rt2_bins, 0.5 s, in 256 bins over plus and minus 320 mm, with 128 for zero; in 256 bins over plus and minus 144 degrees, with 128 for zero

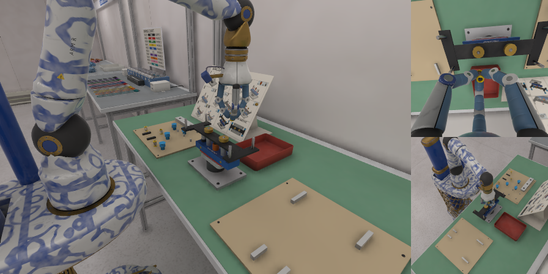R 478 -105 1057, -1 1 -100, 57 83 0, 8, tips 0 -12 145, 11 6 146, -10 5 145. Base. Camera 92 -544 1269, 49 75 -44, 83 -56 -1

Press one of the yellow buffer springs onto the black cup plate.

0 132 101 123 128 128 140 255 128 128 128 128 128 128 128 128 128 128 128 128
